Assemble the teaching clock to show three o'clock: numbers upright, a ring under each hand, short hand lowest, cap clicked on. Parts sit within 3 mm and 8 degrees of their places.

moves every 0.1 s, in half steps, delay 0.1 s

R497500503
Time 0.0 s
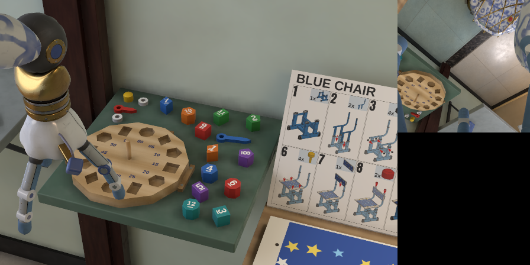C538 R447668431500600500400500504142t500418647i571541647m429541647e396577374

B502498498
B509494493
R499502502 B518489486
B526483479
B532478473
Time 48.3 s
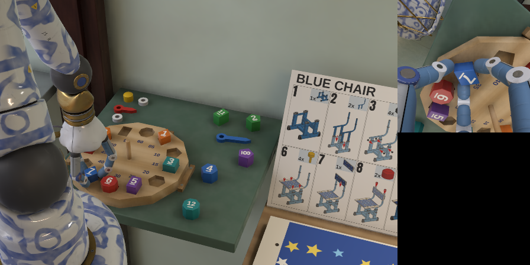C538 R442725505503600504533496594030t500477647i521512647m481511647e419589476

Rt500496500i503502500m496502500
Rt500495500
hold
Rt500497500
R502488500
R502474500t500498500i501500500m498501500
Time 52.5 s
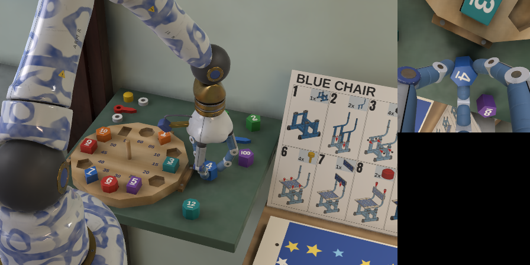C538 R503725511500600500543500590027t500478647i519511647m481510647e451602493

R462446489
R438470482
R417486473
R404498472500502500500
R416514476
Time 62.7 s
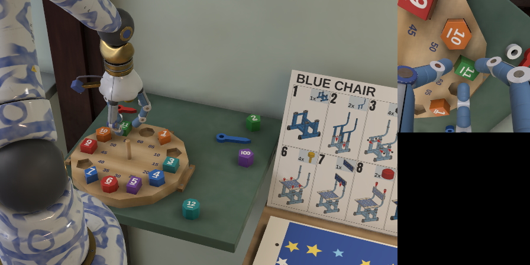C538 R457721543499600506535495594035t500474646i522513647m478513647e421603494

R543430432
R555444414496496499500
R563466406496494499500
R565488404496494499500e530472464
R564498402496496499500
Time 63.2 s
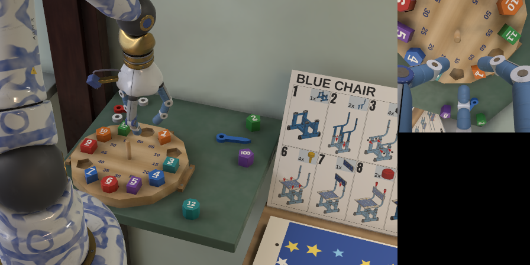C538 R471706522499600505530496595042t500471646i525514647m475515647e428589478

R562502402495496497500
R564504402495496497500
R564510402496494499500
R560526409496494499500
R553544421496496499500
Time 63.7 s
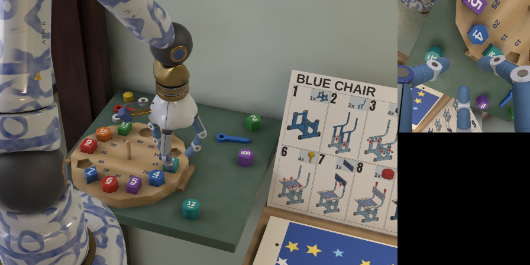C538 R487708496499600502526498597042t500471646i525514647m475515647e438584470

R537558443496498499500
R522562466
R510548483
R503528495
R500512500
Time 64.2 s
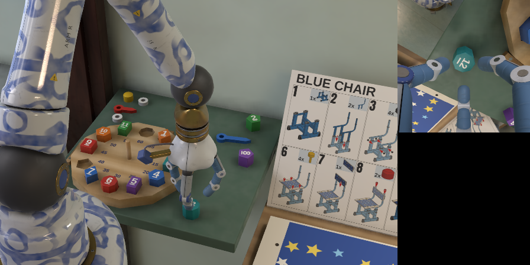C538 R494722485499600500524500597042t500471646i525514647m475515647e452589476

hold
hold
hold
R496508501
R494516500500500498500
R496522499
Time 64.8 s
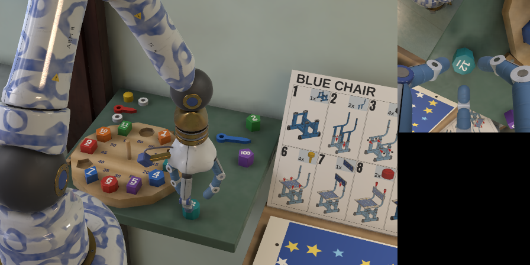C538 R494723485500600500524500597042t500471646i525514647m475515647e453590477

R498522500t500503500i497498500m503498500e512514516
R500518500t500505500i495497500m505497500
R500512500i495497500
Rt500505500i495497500m505497500
Rt500505500i494497500m505497500
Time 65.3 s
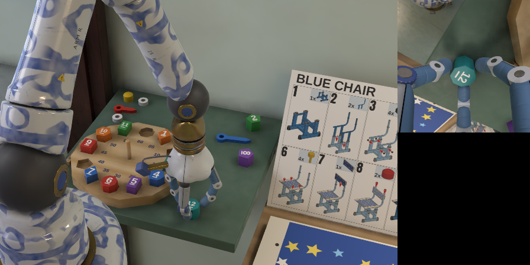C538 R493728485501600500524500597034t500475646i521512647m478513647e456593480

Rt500501500i498499499m501499500
Rt500503498i494497497m505497497
Rt500504497i493496496m506496496
Rt500504498i494496497m506497497
R500498500
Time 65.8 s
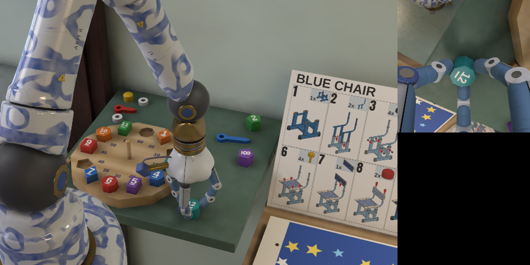C538 R493728485501600500524500597029t500477646i519511647m480511646e456593480

R499486502i495497498
R496470509
R487450530
R477436555500502500500
R464448581500504500500
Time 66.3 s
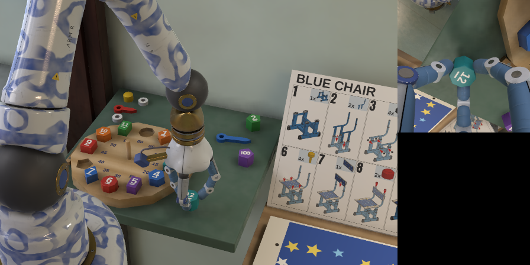C538 R492722488501600500524500597029t500476646i519511647m480511646e450590478

R459470599500504500500
R457488608498504500500e445522536
R454496606500506500500e451530543
R452500607e457532542
R454500606502504501500
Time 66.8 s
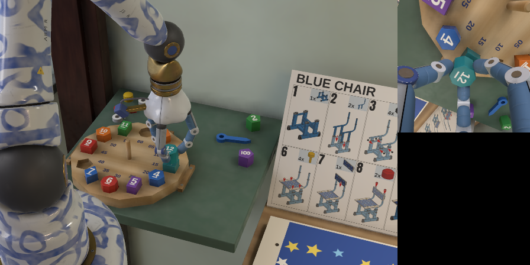C538 R482714514501600499529501596029t500477646i519511647m480511646e433593484

R456500606500506502500
R459500599
R466502580502502500500
R475504558502502500500
R487514530
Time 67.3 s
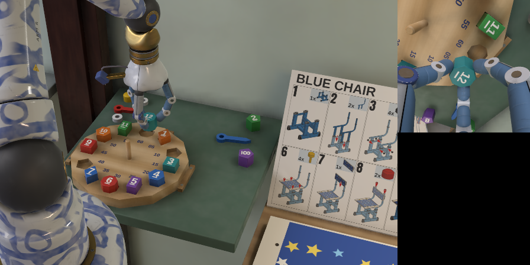C538 R471714540501600499532501595029t500477646i519511647m480511646e425602494

R497524511
R500526502
R502522500
R500512500t500505499i495496498m504497499
R500504500
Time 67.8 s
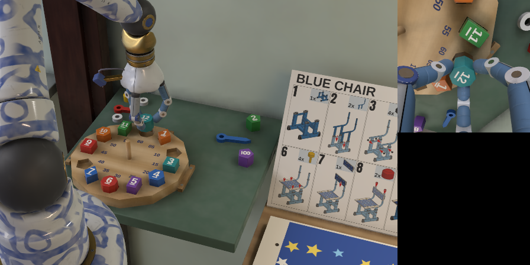C538 R469720545501600499533500595029t500477646i519511647m480511646e425607498

hold
hold
R502502500500502500500
R502504500498502500500
R502510500498502500500
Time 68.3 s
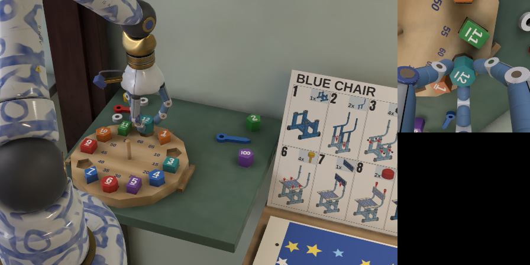C538 R469721545501600499533500594029t500477647i519511647m480511647e425607498

R500514500
R500514500
R500512500t500503498i496497498m504497498e497510505
R500508500t500501500i499499500m501499500e497508505
R500506500t500499500i501500500m499500500e499504502
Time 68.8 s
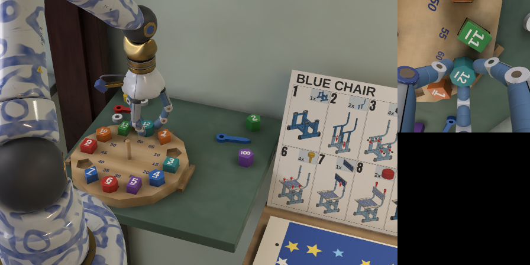C538 R469724545501600498534501594029t500477647i519511647m480511647e425609500

Rt500499500i501501500m499501500e500502502
R501504498t500498500i502501500m498501500
Rt500498500i502501500m498502500
R500500500t500496500i504502500m496502500
Rt500497500i504502500
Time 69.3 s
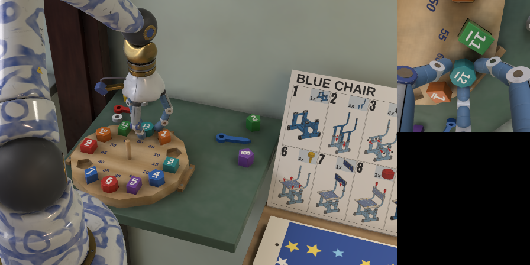C538 R469725544501600498534501594034t500474647i521512647m478512647e425610500

hold
R500498500m499501500
R502486500
R504472501t500501500i499500500m501500500
R521460503500502500500
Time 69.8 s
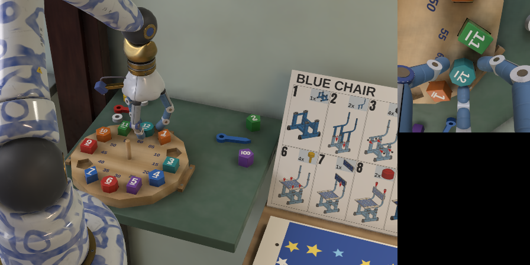C538 R469724545501600498534501594041t500471647i525514647m475514647e425609500

R543458506502504500500
R573474511504508499500
R595488518504512501500
R608498521504512501500e562534526
R612500520506512499500
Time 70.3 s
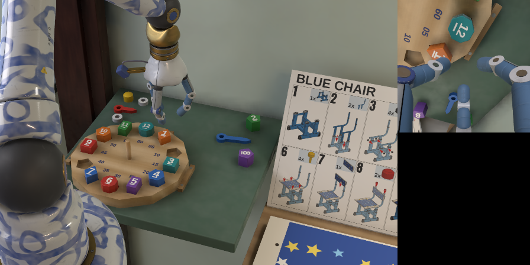C538 R484716547501600500539499592040t500472647i524514647m476514647e434609500

R612500520506512499500
R614500519506512499500
R614500519506512499500
R607502517506512499500
R588514513504510499500
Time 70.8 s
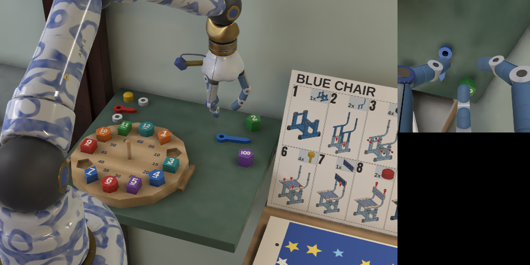C538 R515716552501600504550496587040t500472647i524514647m476514647e454621505

R563526511504506499500
R535528508
R515522502
R502512501
hold
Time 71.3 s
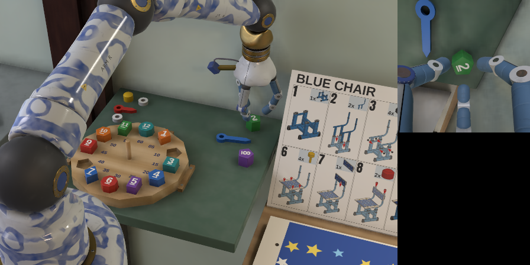C538 R530722555502600506554494584040t500472647i524514647m476514647e467631506

R500500500
hold
R500500500
R502508500
R502516500e493512504
R502522500
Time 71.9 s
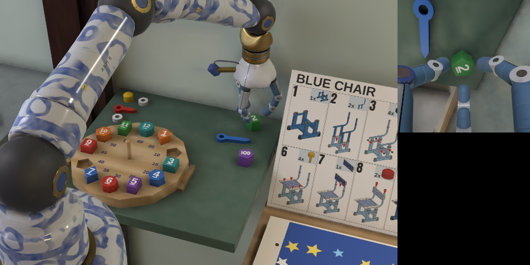C538 R530723555502600506554493584040t500472647i524514647m476514647e467632506

R500524500t500503500i497498500m503498500
R502520500t500506500i495497500m505497500
R500512500501502498500i495497500
Rt500506500i495497500m505497500
R500500500500500500500t500506500i495497500m505497500
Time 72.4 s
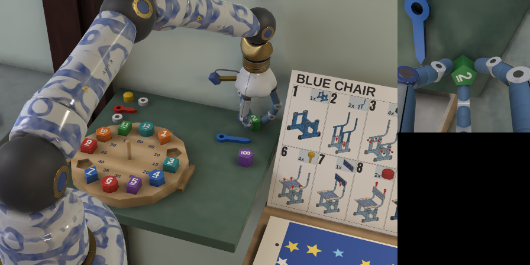C538 R530729555503600507554493584031t500477647i520512647m479512647e467635507

Rt500502499i497499499m502499499
R500500500t500504498i493496497m507496497
Ri493496496m507496496
Ri494497497
R500496500t500504498
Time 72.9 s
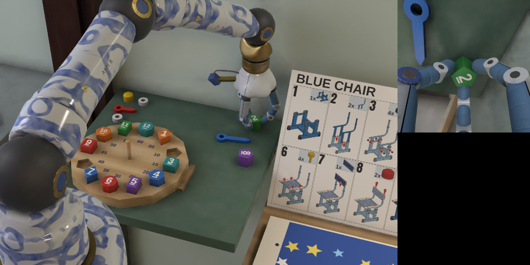C538 R530729555503600507554493584027t500479647i518510647m481511647e467635507

R495486497500502500500
R488472493500504500500
R468458479500512500500
R446454464500522500500
R422466451498530500500
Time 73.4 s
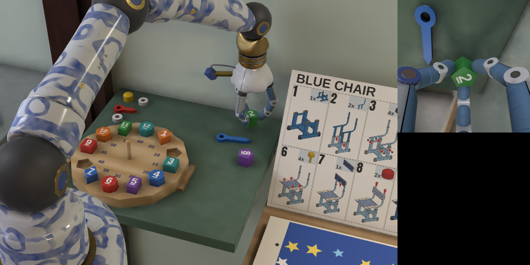C538 R527723553503600507558493581027t500479646i519510647m481511647e463629506

R407486443498536500500
R400498438498538500500e409442483
R398500437498540500500e410450479
R402500436498538500500e417456473
R407500439498538500500
